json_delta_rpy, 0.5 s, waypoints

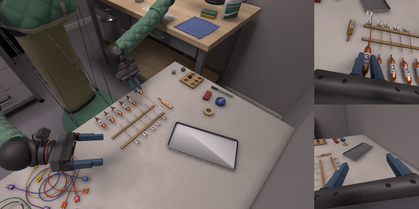R 772 -302 227, 65 72 -24, 75 -58 32, 95. L 585 64 69, 74 -13 -66, -18 -98 -1, 18. Camera 1058 -369 717, -39 49 -78, 79 61 -2

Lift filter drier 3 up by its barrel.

{"right": {"position": {"x": -26.5, "y": 87.3, "z": -10.4}, "rotation": {"roll": -12.0, "pitch": -1.5, "yaw": 24.2}, "grip": 0.25}, "left": {"position": {"x": 46.4, "y": -23.0, "z": 57.6}, "rotation": {"roll": 3.9, "pitch": -1.4, "yaw": -32.8}, "grip": 0.01}}
